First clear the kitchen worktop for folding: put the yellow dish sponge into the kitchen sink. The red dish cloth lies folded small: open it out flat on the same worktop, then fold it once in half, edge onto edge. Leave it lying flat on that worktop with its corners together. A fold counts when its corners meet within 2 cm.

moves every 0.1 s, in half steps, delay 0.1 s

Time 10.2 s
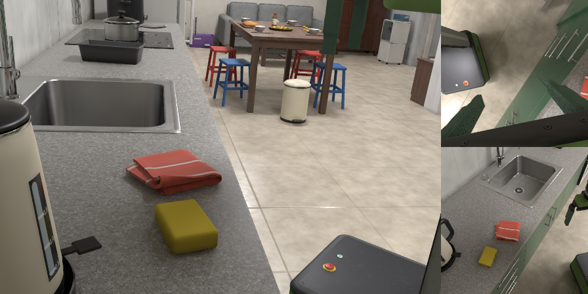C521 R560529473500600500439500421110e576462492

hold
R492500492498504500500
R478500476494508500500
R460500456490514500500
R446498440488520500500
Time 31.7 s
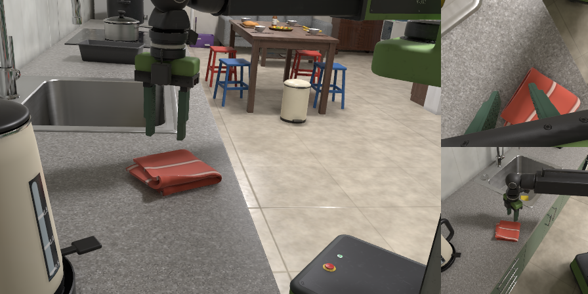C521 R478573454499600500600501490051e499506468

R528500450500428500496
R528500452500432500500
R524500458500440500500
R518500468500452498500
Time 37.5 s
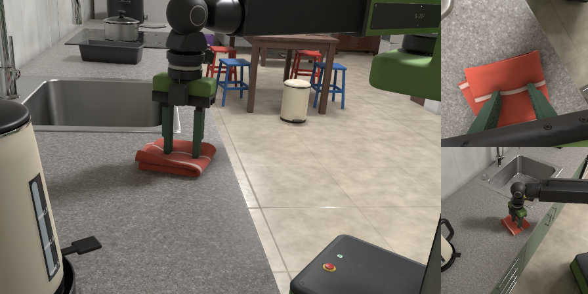C521 R485582457500600500595500470047e505515472

R498500526500536500497
R498500526500536500500
R498500524500536500500
R500500524500536500509
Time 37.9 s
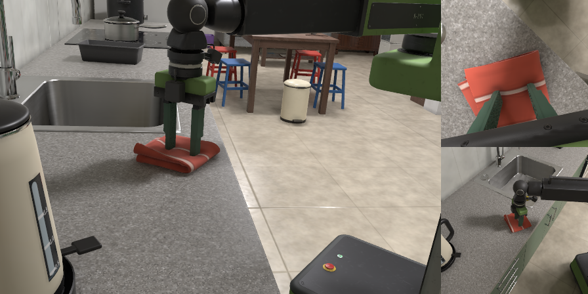C521 R485582462500600500586500449047e505515477

R500500524502536500500
R500500526502536500500
R498500526500536500500
R498500526500538500500
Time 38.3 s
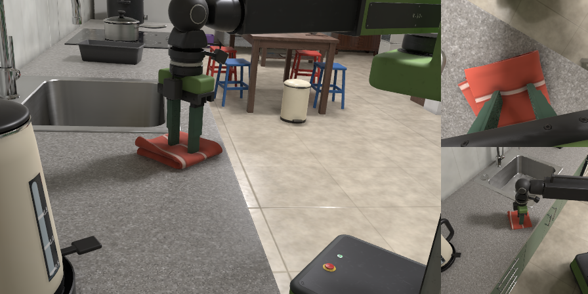C521 R485582466500600500572500431046e505515480

R498500526500538500500
R498500526500536500500
R498500524500536500500
R498500524500536500500
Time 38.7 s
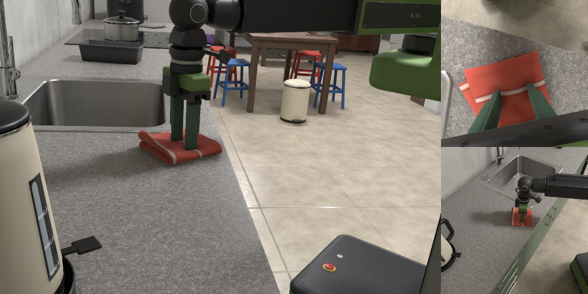C521 R485582471500600500554500416046e505515485

R500500522500534500500
R500500522500530500500
R498500518500524500500
R498500514500518500500
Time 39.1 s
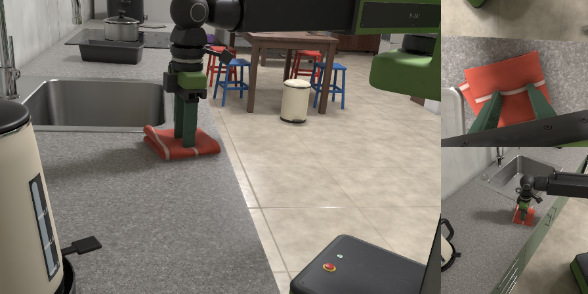C521 R485582475500600500536500407046e506515488

hold
hold
hold
hold
R500490500e498490498
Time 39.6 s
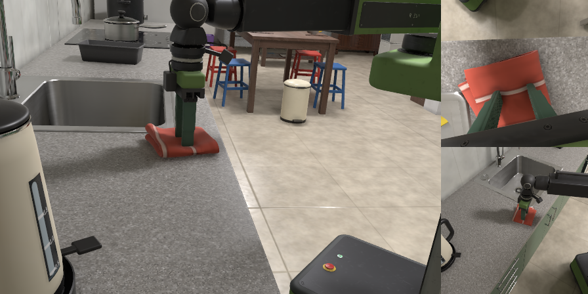C521 R484582476500600500532500405046e506515489

R500474500e498476498
R500460500e498460498
R500458500e498458498
R500470500e498470498
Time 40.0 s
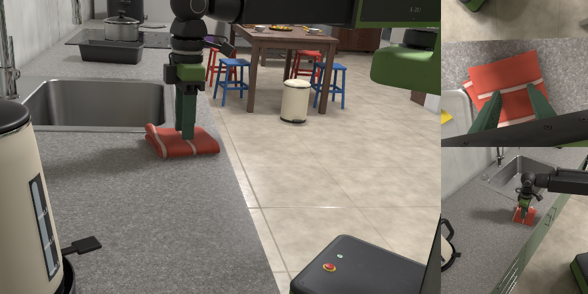C521 R484575476500600500532500405046e506509489

hold
hold
hold
R496500518502500500500
R492500536502498500500
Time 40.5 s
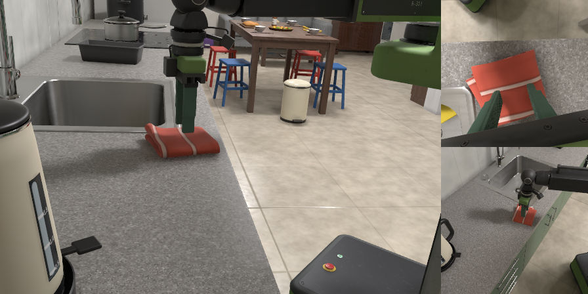C521 R484574476500600500532500405046e506507490

R486500560504496500500
R484500572504494500500
R484500568504494502500
R488500554504494502500
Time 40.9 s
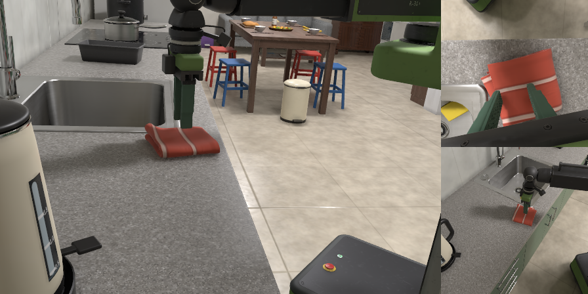C521 R482574486500600502535502406046e504507499

R492500530
R496500514
hold
hold
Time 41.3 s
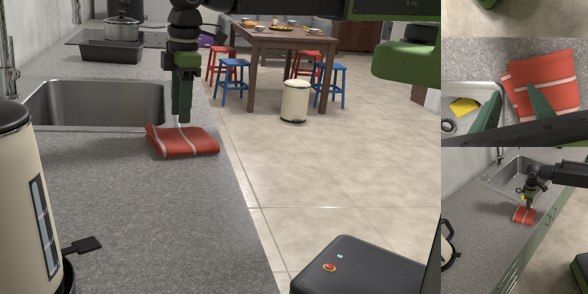C521 R481574492499600503537504407046e504507502

hold
R500504500
R500518500e498518500
R500532500e498534500
R500542500e498542500
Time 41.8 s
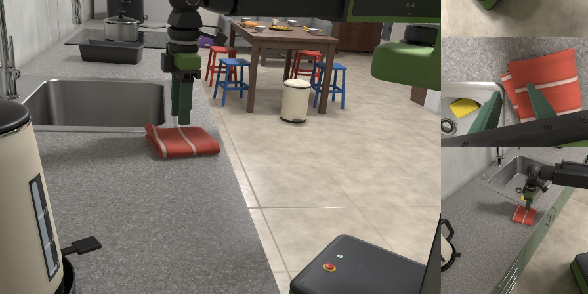C521 R481577492499600504537504407046e504510502

R500538500e498538500
R500524500e498524500
hold
hold
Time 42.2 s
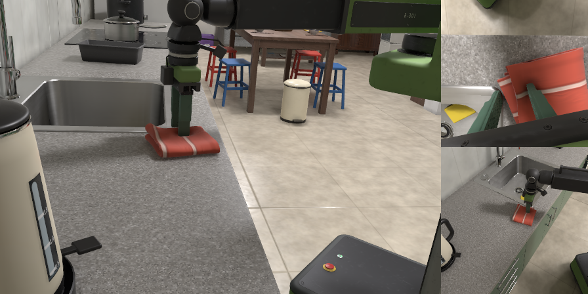C521 R481582492499600504537504407046e504515502

hold
R504500500500506500500
R508500500500512500500
R512500500500518500500
R514500500500520500500
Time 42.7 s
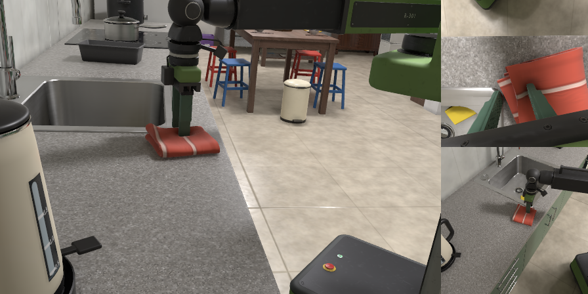C521 R482582492499600503532504405046e505515502

R514500500500520500500
R510500500500516498500
R506500500500510498500
hold
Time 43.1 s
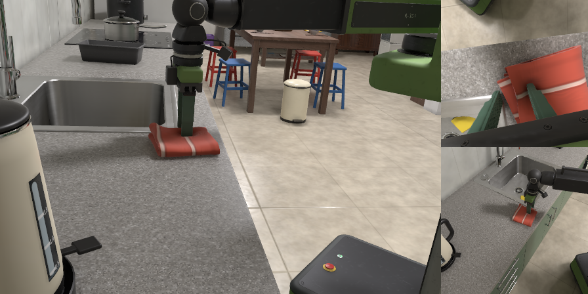C521 R484582492500600503521503402046e506515502

hold
hold
R502500496502500500492
R502500492502500500483
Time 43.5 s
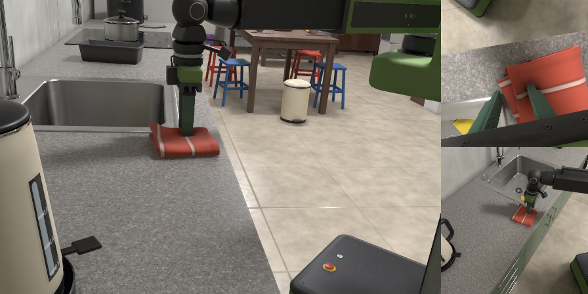C521 R484582492500600503520503402042e506515502

R502500490
R502500490500500500490
R502500490
R502500490500500500491
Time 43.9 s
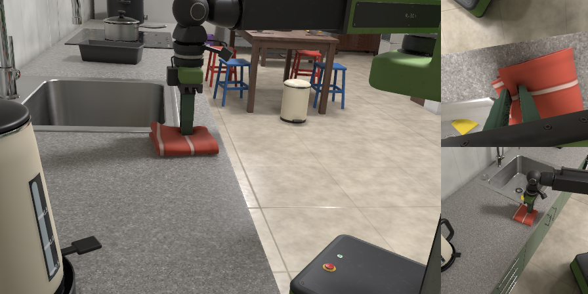C521 R485582490500600504520504402019e506515500

R502500488
R502500488500500500495
R504500488500500500495
R504500488
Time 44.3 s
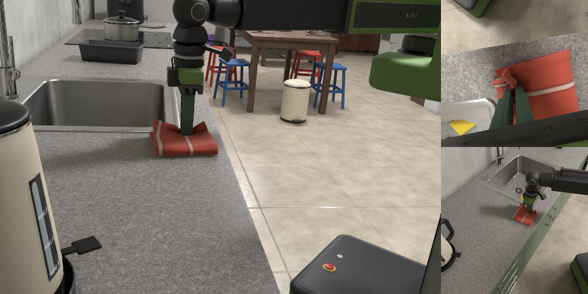C521 R485582488500600504520504402008e507515498

hold
hold
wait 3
R500496498
R500484500e500482500
